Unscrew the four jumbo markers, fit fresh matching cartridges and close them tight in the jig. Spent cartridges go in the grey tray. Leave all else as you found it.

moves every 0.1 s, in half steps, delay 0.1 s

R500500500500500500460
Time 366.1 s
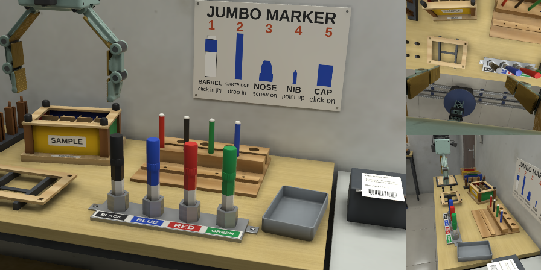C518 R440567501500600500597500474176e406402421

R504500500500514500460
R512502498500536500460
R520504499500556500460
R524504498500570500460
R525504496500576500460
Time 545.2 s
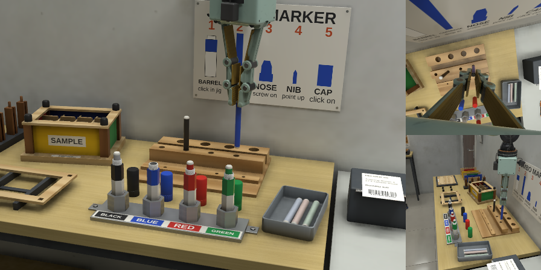C518 R523575551501600501581500442011e456470457

R477416469
R461442448
R452466435
R442484422
R436492414
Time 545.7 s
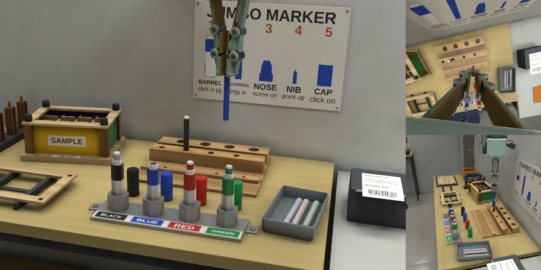C518 R514559539501600501581500442011e448447447

R432496412
R432498412
R434498411
R434498411
R434500411
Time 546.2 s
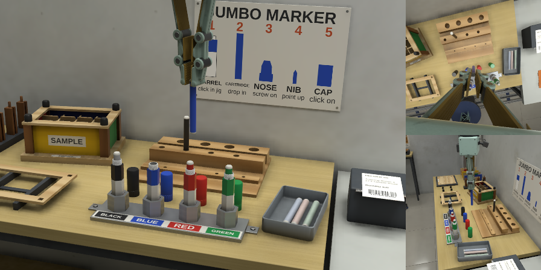C518 R496558514502600502581500442011e435421429

R435500412
R444504426
R455508442
R472520465
R487528484
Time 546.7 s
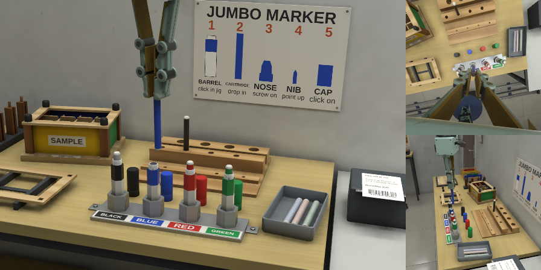C518 R481560494501600502581500442011e425406416

R498522496
R500510500
hold
hold
R500504500
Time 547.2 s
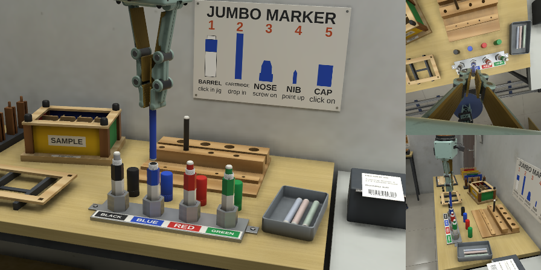C518 R480563493500600500581500442011e426407417

R500508500
R500512500
R500514500
R500520500
R501528502
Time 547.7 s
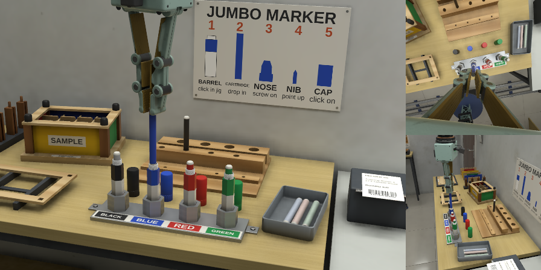C518 R480566493500600500581500442011e427408418

R503546501
R502566499
R500576500
R499572498
R499556498
